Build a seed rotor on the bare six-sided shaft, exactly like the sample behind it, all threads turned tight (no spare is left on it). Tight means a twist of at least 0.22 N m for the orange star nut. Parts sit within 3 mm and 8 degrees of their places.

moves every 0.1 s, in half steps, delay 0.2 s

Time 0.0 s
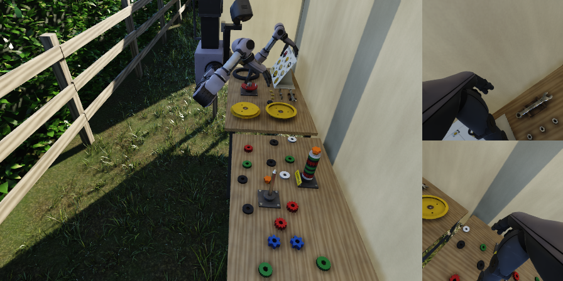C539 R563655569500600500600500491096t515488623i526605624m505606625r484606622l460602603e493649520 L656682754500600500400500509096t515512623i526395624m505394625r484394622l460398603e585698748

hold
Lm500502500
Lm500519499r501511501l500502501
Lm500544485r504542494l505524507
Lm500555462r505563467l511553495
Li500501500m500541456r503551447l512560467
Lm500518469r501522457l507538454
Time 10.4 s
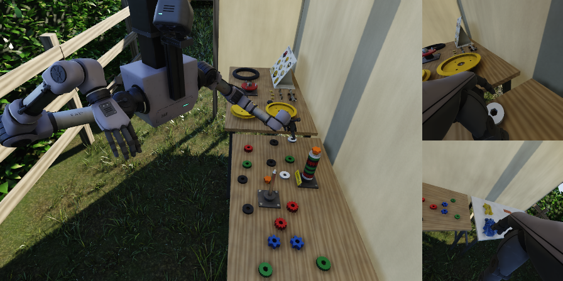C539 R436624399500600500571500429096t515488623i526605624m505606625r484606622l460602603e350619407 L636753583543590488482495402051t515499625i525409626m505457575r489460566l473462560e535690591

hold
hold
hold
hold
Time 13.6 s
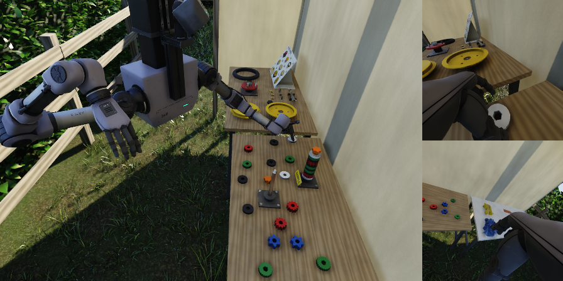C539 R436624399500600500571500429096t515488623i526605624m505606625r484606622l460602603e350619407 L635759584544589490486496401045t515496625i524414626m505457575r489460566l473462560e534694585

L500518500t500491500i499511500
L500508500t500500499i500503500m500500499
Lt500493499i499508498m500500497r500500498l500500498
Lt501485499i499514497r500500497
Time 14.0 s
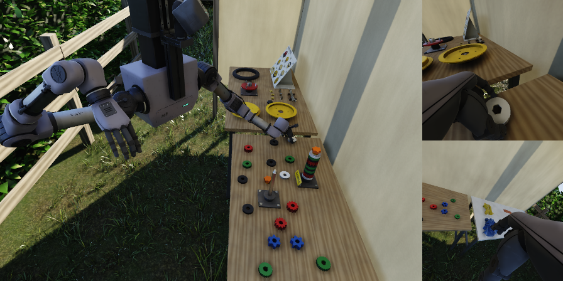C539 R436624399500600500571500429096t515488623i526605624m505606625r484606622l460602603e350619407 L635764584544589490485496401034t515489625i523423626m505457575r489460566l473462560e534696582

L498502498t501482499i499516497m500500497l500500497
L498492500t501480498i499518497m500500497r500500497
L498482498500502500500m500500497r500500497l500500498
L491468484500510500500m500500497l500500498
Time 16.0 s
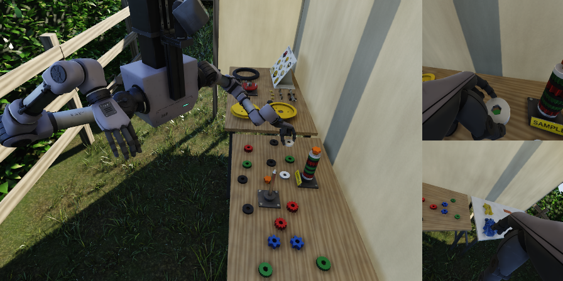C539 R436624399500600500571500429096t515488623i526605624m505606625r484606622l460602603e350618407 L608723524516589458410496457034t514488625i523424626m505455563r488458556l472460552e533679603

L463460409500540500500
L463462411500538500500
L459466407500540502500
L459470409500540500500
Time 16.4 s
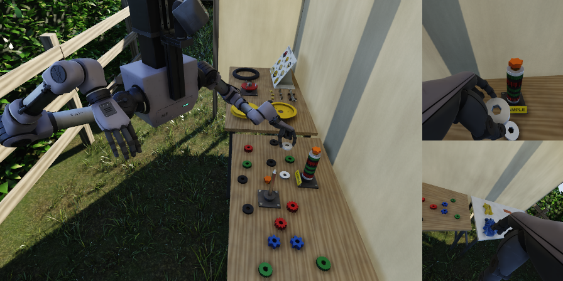C539 R436624399500600500571500429096t515488623i526605624m505606625r484606622l460602603e350618407 L600716507505589455402496481034t514488625i523424626m505455563r488458556l472460552e529696588

L457472407498540500500
L455476406498540500500
L455480406500540500500
L455486408500538500500
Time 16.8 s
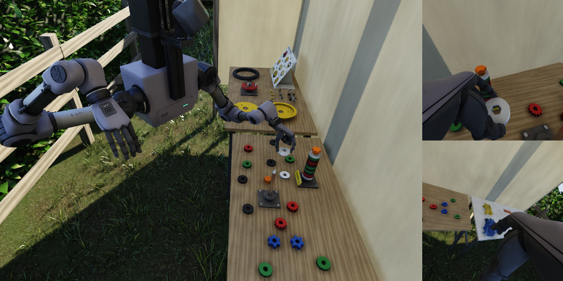C539 R436624399500600500571500429096t515488623i526605624m505606625r484606622l460602603e350618407 L591709488492589455401496509034t514488625i523424626m505455563r488458556l472460552e524710562

L453492410500538500500t504481498r500499500l500499499
L455500418500534500500
L462506431500528500500
L477510457500520500500
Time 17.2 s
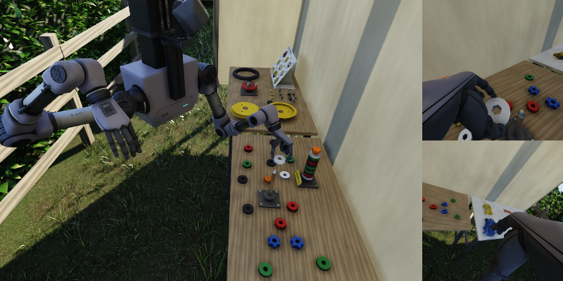C539 R436624399500600500571500429096t515488623i526605624m505606625r484606622l460602603e350618407 L581707468480589459407496537034t515488625i523424626m505455563r488457556l472460551e517714535

L489512480
L498508496
L500504500500500500500
hold
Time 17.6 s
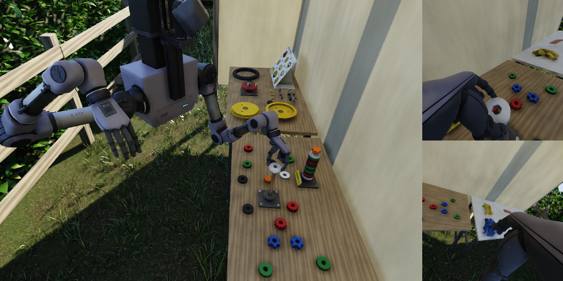C539 R436624399500600500571500429096t515488623i526605624m505606625r484606622l460602603e350618407 L576709460475589462412496547034t515488625i523424626m505455563r488457556l472459551e513714528

hold
hold
hold
L502508498
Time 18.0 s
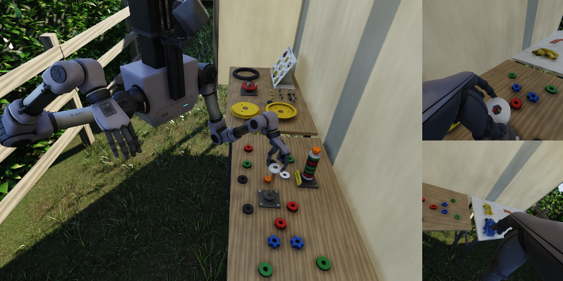C539 R436624399500600500571500429096t515488623i526605624m505606625r484606622l460602603e350619407 L576709460475589462412496547034t515488625i523424626m505455563r488457556l472459551e513714528

L502518498
L502524498
L500528500
L500532500
L500540500
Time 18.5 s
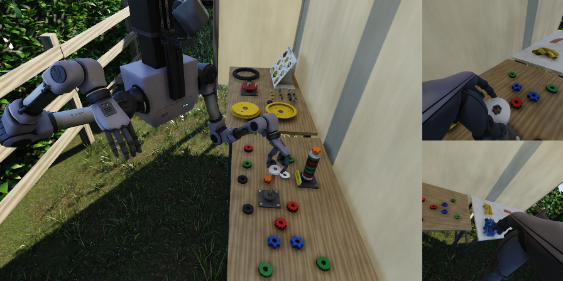C539 R436624399500600500571500429096t515488623i526605624m505606625r484606622l460602603e350619407 L577714460475589462412496547034t515488625i523424626m505455563r488457556l472459551e511715530

L500558500
L500580500
L498592500
L500594500
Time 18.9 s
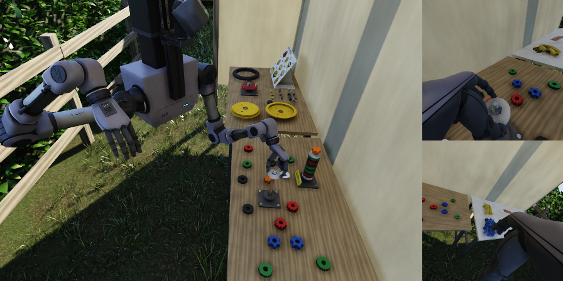C539 R436624399500600500571500429096t515488623i526605624m505606625r484606622l460602603e350619407 L577723460475589462412496547034t515488625i523424626m505455563r488457556l472459551e507716534

L500596500
L500590500
L498578500
L500560500
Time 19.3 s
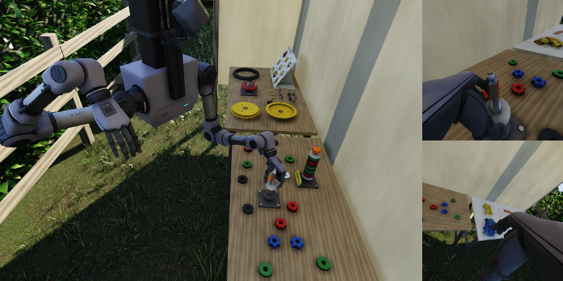C539 R436624399500600500571500429096t515488623i526605624m505606625r484606622l460602603e350619407 L577743460475589462412496548034t515488625i523424626m505455563r488457556l472459551e503717538

L500540500t502481497
L500520500
L500506500
hold
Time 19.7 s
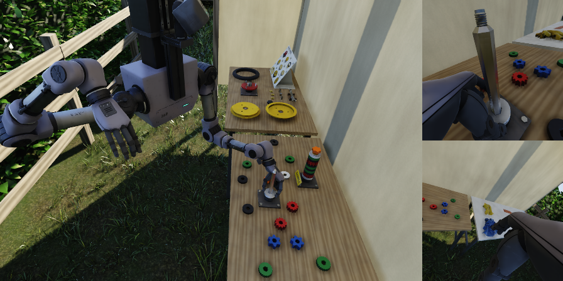C539 R436624399500600500571500429096t515488623i526605624m505606625r484606622l460602603e350619407 L577755460475589462412496547034t515488624i523424626m505455563r488457556l472459551e501717538

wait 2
Lt501490499i499509498
L500500500t501500500i500501500
Lt500501500i500499500
L500498500
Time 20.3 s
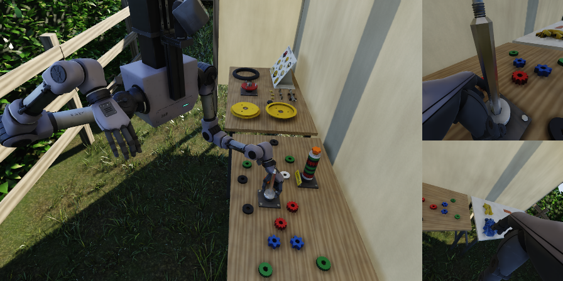C539 R436624399500600500571500429096t515488623i526605624m505606625r484606622l460602603e350619407 L577755460475589462412496547035t515489624i523423626m505455563r488457556l472459551e501718538

L500490500500502500500t500501500i500499500
L504482500500504500500i500499500
L524478499500512500500t500504500i500495500m500500501
L544480499500522500500t500507500i501491500m500501505r500502504l500502504
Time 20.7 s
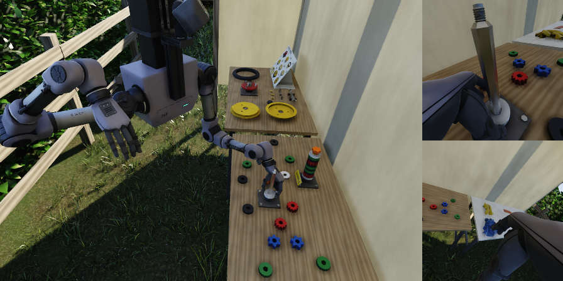C539 R436624399500600500571500429096t515488623i526605624m505606625r484606622l460602603e350619407 L577753460474589462413496549037t515491624i523421626m505455563r488457556l472459551e502717538

L564484494500532500500t500509500i501489500m500500506r500501505l500501504
L574492486500536500500i501492500m500500506r500501505l500501504
L575500472500536500500t500502500m500500506r500501505l500501505
L569510458500536500500m500501505r500501505
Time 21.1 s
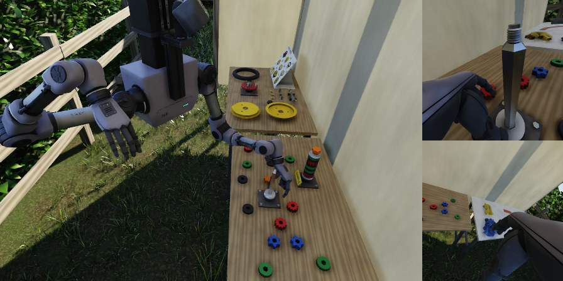C539 R436624399500600500571500429096t515488623i526605624m505606625r484606622l460602603e350619407 L588750459468589468424496565051t515499624i524410626m505456569r488458560l472461554e520713538

L556518444500534500500r500501504l500501504
L542524439500532500500m500500502
L530520453500524500500
L525512473500516498500
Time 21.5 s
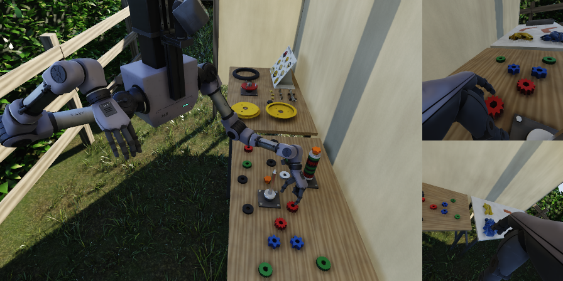C539 R436624399500600500571500429096t515488623i526605624m505606625r484606622l460602603e350619407 L600753449460589477443496582051t515499624i525409626m505457574r489459566l473462559e538702523

L514506492
hold
L498504502502500500500
hold
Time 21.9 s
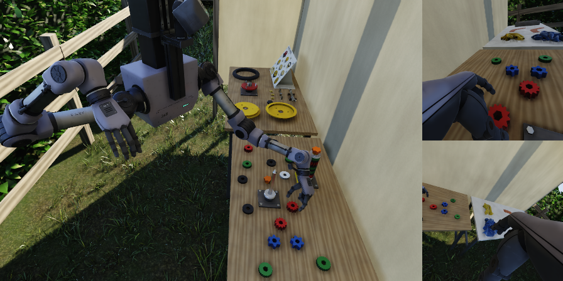C539 R436624399500600500571500429096t515488623i526605624m505606625r484606622l460602603e350619407 L604755445459589480449496586051t515499624i525409626m505456574r489460566l473462560e544695516

hold
L500512502t500498500i500501500
L500524502t500495500i499504500
L500532502500498500500t500492500i499508500
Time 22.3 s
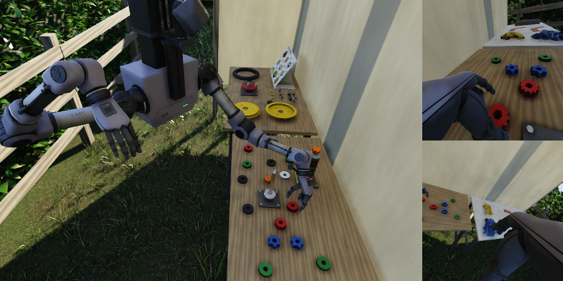C539 R436624399500600500571500429096t515488623i526605624m505606625r484606622l460602603e350619407 L603757446459589481449495586050t515498624i524409626m505456574r489460566l473462560e544695516

L500532500t500490500i499510500
L500526500t500489500i499511500
L500514500t500490500i499511500
L500506500t501500500i499504500
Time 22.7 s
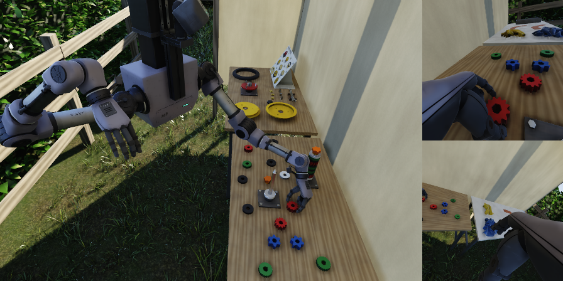C539 R436624399500600500571500429096t515488623i526605624m505606625r484606622l460602603e350619407 L603762446459589480449495586035t515488624i523420626m505456574r489460566l473462560e545693514

L500504502t501496500i500506499m500500499l500500499
Lt501488499i499512498m500500497r500500497l500500497
Lt500481498i499516497
L500492500m500500497r500500497
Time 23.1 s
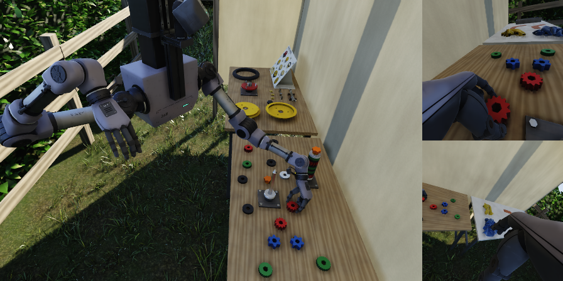C539 R436624399500600500571500429096t515488623i526605624m505606625r484606622l460602603e350619407 L604763446459589480449496586034t515488625i523423626m505456572r489459564l473462558e545693513

L498476500t501480497i499518496m500500497r500500497l500500498
L492454502m500500497l500500498
L484436503t504481497m500500497r500500497l500500498
L480418505m500500497r500499497l500500498
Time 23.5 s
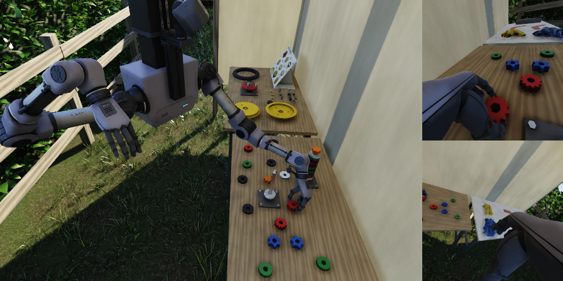C539 R436624399500600500571500429096t515488623i526605624m505606625r484606622l460602603e350619407 L603758446459589480449496586032t513487624i523423626m505456569r489459561l473462556e543696516

L480402507
L482396511m500500497r500499497l500499498
L484396513
L485396516
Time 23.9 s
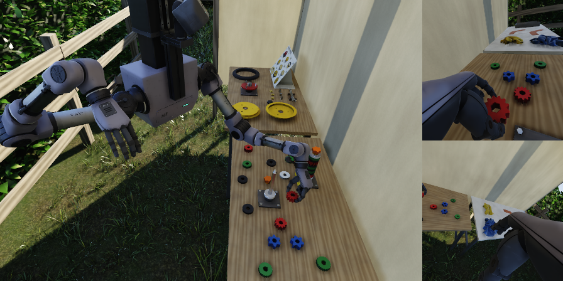C539 R436624399500600500571500429096t515488623i526605624m505606625r484606622l460602603e350619407 L598736448460589480448496586032t514487624i523423626m505456565r488458557l473462553e539701522

L483398517m500499498r500499499l500499498
L475398523500500502500
L467406529
L451426532500500502500
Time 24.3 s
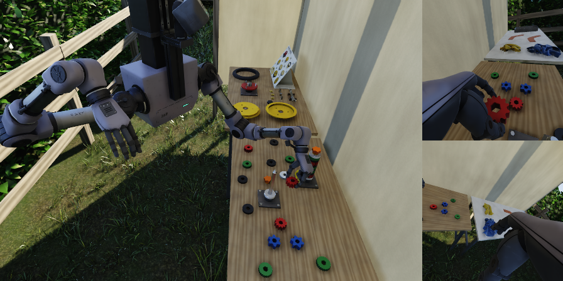C539 R436624399500600500571500429096t515488623i526605624m505606625r484606622l460602603e350619407 L593715452460589480448496585033t514487624i523423626m505455563r488457556l472460551e540701527

L439448534
L431476530500500502500
L437498524
L455512515
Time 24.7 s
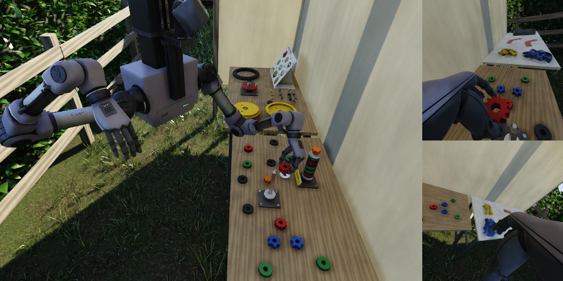C539 R436624399500600500571500429096t515488623i526605624m505606625r484606622l460602603e350619407 L583706458460589480448496585033t514487624i523423626m505455563r488457556l472460551e538705535

L480514505
L496510500
hold
hold
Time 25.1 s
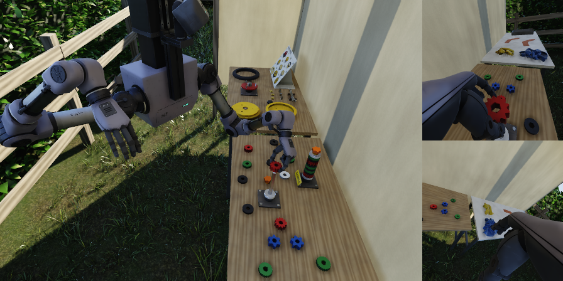C539 R436624399500600500571500429096t515488623i526605624m505606625r484606622l460602603e350619407 L577708460460589480448496585033t514487624i523423626m505455563r488457556l472460551e533707537

hold
L498508500500498500500
L498516498500496500500
L496522498
L500524500
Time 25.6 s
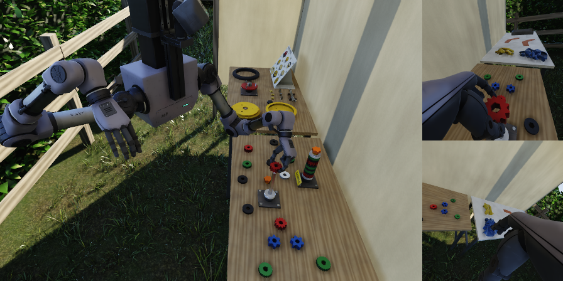C539 R436624399500600500571500429096t515488623i526605624m505606625r484606622l460602603e350619407 L576710460460589479447495584033t514487624i523423626m505455563r488457556l472460551e532708537

L500530500
L500538500
L500556500
L500574500
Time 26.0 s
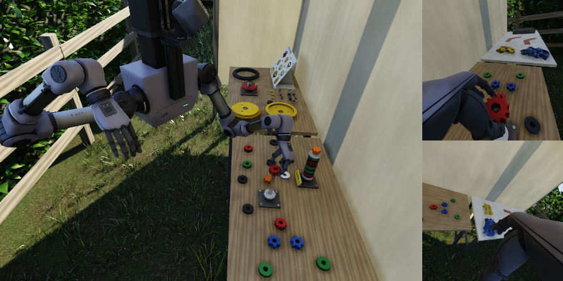C539 R436624399500600500571500429096t515488623i526605624m505606625r484606622l460602603e350619407 L576715460460589479446495584033t514487624i523423625m505455563r488457556l472460551e529710538

L498586500
L500588500
L500586500t504481497l500499500
L500586500
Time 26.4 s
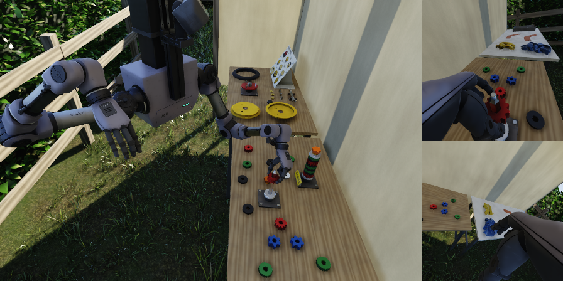C539 R436624399500600500571500429096t515488623i526605624m505606625r484606622l460602603e350619407 L576730460459589479446495584033t514487624i523423625m505455563r488457556l472460551e523712540

L498572500
L500556500
L500536500
L500518500
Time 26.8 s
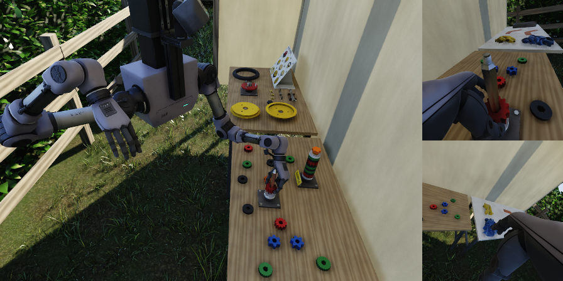C539 R436624399500600500571500429096t515488623i526605624m505606625r484606622l460602603e350619407 L576747460459589479447495584033t514487624i523423625m505455563r488457556l472459551e520713540

L500506500
hold
hold
hold
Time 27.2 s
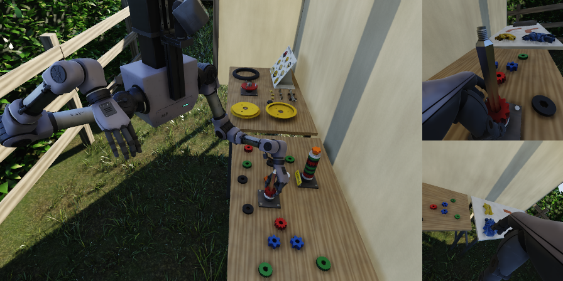C539 R436624399500600500571500429096t515488623i526605624m505606625r484606622l460602603e350619407 L576751460460589479446495584033t514487624i523423625m505455563r488457556l472459551e519714540

Lt502490499i499509499
L500500498t500499500i500501500
Lt500501500i500499500
L500496500
L500486502500498500500t500501500i500499500
L502474508500494500500i500499500
L509468530500486500500t500505500i500495500m500500501
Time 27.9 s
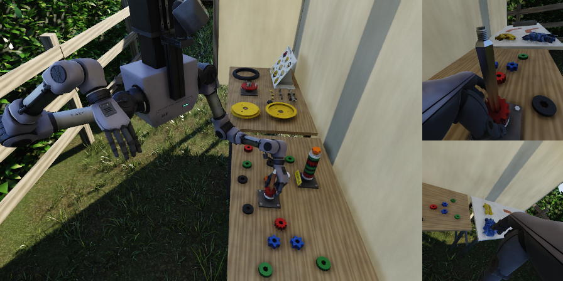C539 R436624399500600500571500429096t515488623i526605624m505606625r484606622l460602603e350619407 L576749460460589479445496584037t514489624i523420626m505455563r488457556l472459551e519714540

L518470561500478500500t501507500i501491500m500501505r500502505l500502504
L525484589500472500500t501509500i501489500m500500506r500501505l500501504
L530496607500466500500i501493500m500500506r500501505l500501504
L528510613500462500500t500503500m500500506r500501505l500501504
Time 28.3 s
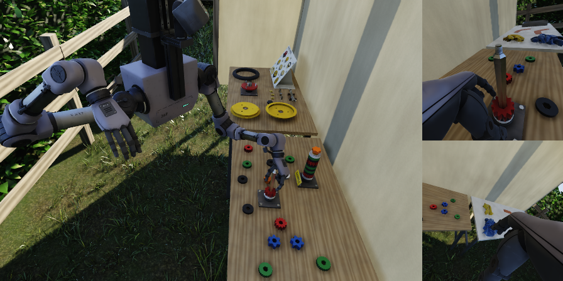C539 R436624399500600500571500429096t515488623i526605624m505606625r484606622l460602603e350619407 L580744471464589473434496575047t515496624i524412626m505456567r488459559l473461554e520713554

L522518611500464500500m500501505r500501505l500501504
L518528613500464500500l500501503
L516532613500464500500l500501502
L516532615500462500500m500500501
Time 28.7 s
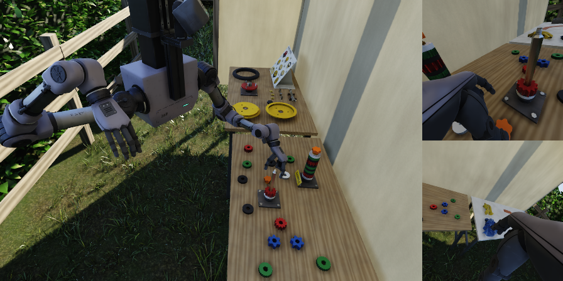C539 R436624399500600500571500429096t515488623i526605624m505606625r484606622l460602603e350619407 L585747494472589465417495555051t515499624i525409626m505457573r489460565l473462558e520704582

L516528611500464500500
L516524607500466500500
L517520599500468500500
L514514572498476500500
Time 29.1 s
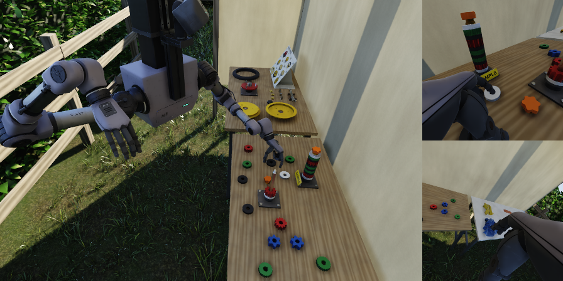C539 R436624399500600500571500429096t515488623i526605624m505606625r484606622l460602603e350619407 L590754520483589458404495529051t515499624i525409626m505457574r489460566l473463559e519689602

L509510544500484500500
L505504520500492500500
L502502506
hold
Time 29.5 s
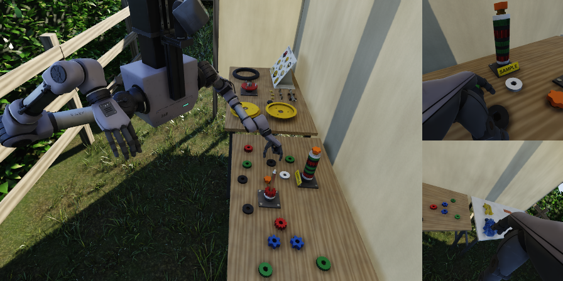C539 R436624399500600500571500429096t515488623i526605624m505606625r484606622l460602603e350619407 L592755528487589456402495519051t515499624i525409626m505457574r489460566l473463559e520682608

hold
L500514500500498500500t500498500i500501500
L498528500500496500500t500495500i499505500
L498538498500496500500t500491500i499508500
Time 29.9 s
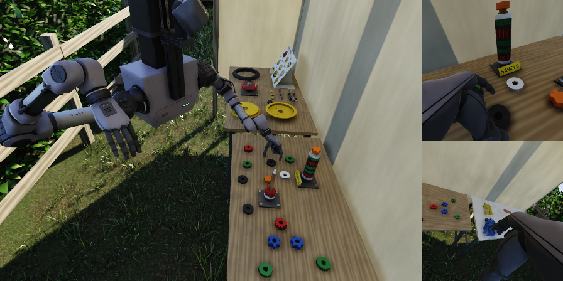C539 R436624399500600500571500429096t515488623i526605624m505606625r484606622l460602603e350619407 L592757529488589456402495518050t515498624i524409626m505457574r489460566l473463559e519683608

L498538498t500489500i499510500
L500528500t500489500i499511500
L500518500t500490500i499511500
Lt500502500i500501500
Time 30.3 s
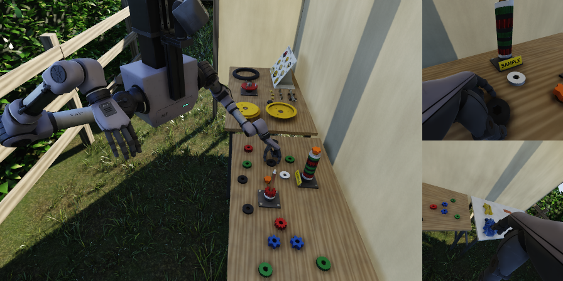C539 R436624399500600500571500429096t515488623i526605624m505606625r484606622l460602603e350618407 L591764528488589456402495517034t515487624i523420626m505457574r489460566l473463559e514690603

L500504500500498500500t500495500i499506499m500500499l500500499
Lt500487499i499512498m500500497r500500497l500500498
Lt501481498i499516497l500500497
L498494500m500500497r500500497
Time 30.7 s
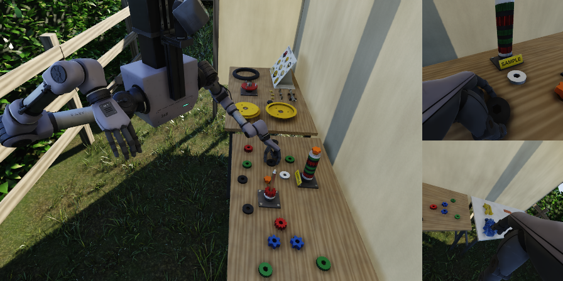C539 R436624399500600500571500429096t515488623i526605624m505606625r484606622l460602603e350619407 L592764528488589456402495517034t515488625i523423625m505456572r489460564l473463558e513691602

L498480496t501479497i499517497m500500497r500500497l500500498
L495466478500504498500m500500497l500500498
L491454460500508498500t503480497m500500497r500500497l500500498
L486442436500512500500m500500497r500499497l500500498
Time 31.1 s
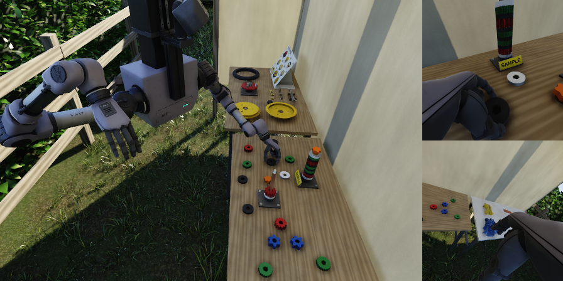C539 R436624399500600500571500429096t515488623i526605624m505606625r484606622l460602603e350619407 L591759526488589456402496518032t513486624i523422626m505456569r489460561l473463555e515689604

L483430421500516500500
L481422415500518500500t504481497i499518496m500500497r500499498l500499498
L481418415500520502500
L485418419500520502500m500500497r500499498
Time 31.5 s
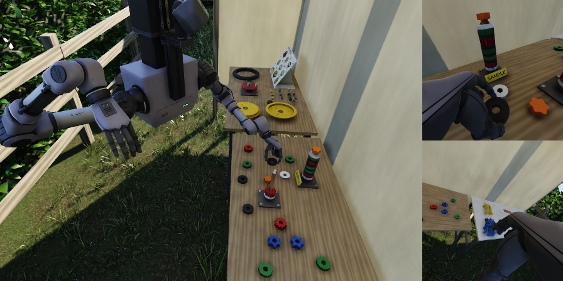C539 R436624399500600500571500429096t515488623i526605624m505606625r484606622l460602603e350618407 L587746511484589458404496528032t513486624i523422626m505456566r488459558l473462553e518691601

L487414420500520500500m500499498l500499499
L487416424500520500500
L487414422500522500500
L489412422500524500500
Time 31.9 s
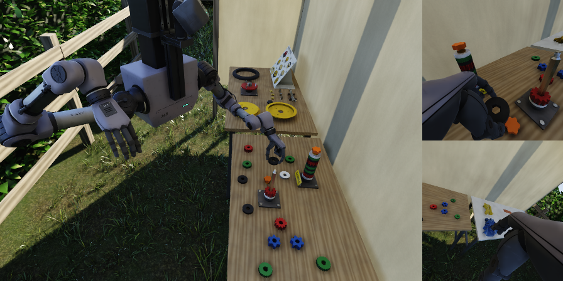C539 R436624399500600500571500429096t515488623i526605624m505606625r484606622l460602603e350618407 L583727493477589461410496543032t514486624i523422625m505456563r488458556l473461552e523698590

L489414418500524502500r500499500l500499499
L487428414500524502500
L483440407500524500500
L479464405500524500500
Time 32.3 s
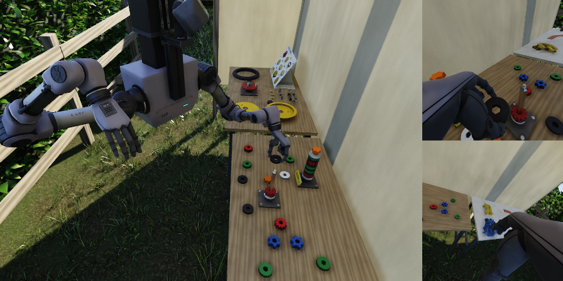C539 R436624399500600500571500429096t515488623i526605624m505606625r484606622l460602603e350618407 L581710475471589466419496558032t514486624i523422625m505455563r488457556l472460551e529707565

L479490417500520500500
L484508445500514500500
L491516474500508500500
hold
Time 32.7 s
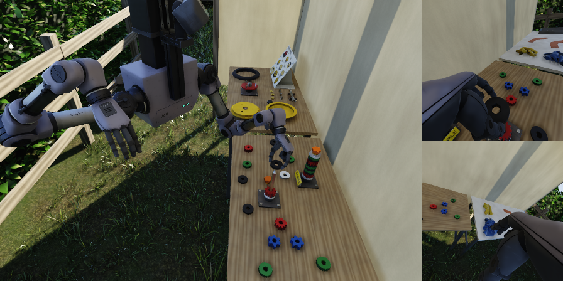C539 R436624399500600500571500429096t515488623i526605624m505606625r484606622l460602603e350618407 L577708461467589469426496568032t514486624i523422625m505455563r488457556l472460551e525711537

L500506500
hold
hold
L500508500
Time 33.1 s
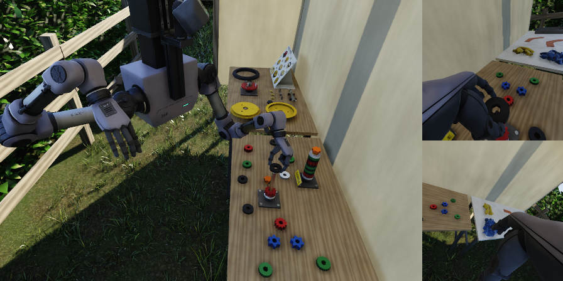C539 R436624399500600500571500429096t515488623i526605624m505606625r484606622l460602603e350619407 L576709460466589470427496569032t514486624i523422625m505455563r488457556l472460551e524712536

L498516498500498500500
L498524498
L498526500
L500532500
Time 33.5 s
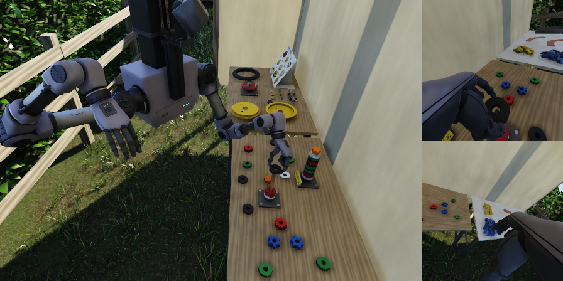C539 R436624399500600500571500429096t515488623i526605624m505606625r484606622l460602603e350619407 L576713460466589470427495568032t514486624i523422625m505455563r488457556l472460551e522712536

L500540500
L500558500
L500576500
L500592500
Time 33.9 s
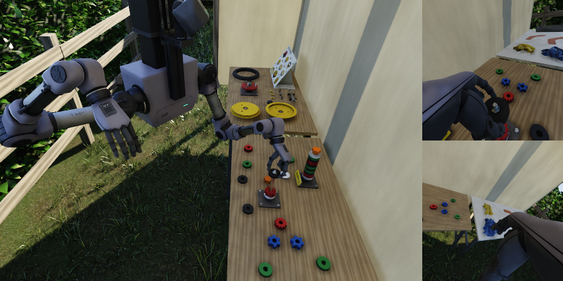C539 R436624399500600500571500429096t515488623i526605624m505606625r484606622l460602603e350619407 L576721460466589470427496568033t514487624i523422625m505455563r488457556l472460551e518714538

L500592500t504481498
L500582500
L500570500
L500546500
